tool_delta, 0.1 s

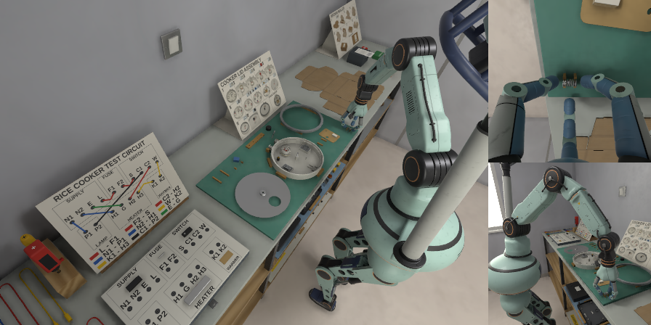R 586 930 1115, 0 100 -1, -38 1 92, 36, tips 0 -26 147, 23 13 147, -23 13 147. Base. Camera 967, 3 74 67, 100 -4 0

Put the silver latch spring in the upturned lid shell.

R500500502500500500499t500500500i500500500m500500500 B500500500
